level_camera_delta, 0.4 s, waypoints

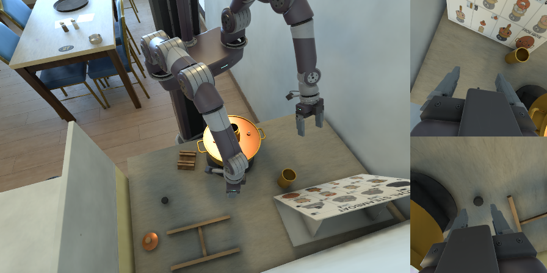R 64 797 284, 0 100 -1, -4 -1 -100, 54. L 401 699 497, 22 87 -45, -90 0 -44, 84. Base. Camera 877, -4 83 56, 100 5 0

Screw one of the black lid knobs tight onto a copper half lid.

R505561500500499500500 L500500500500500500500 B500500500
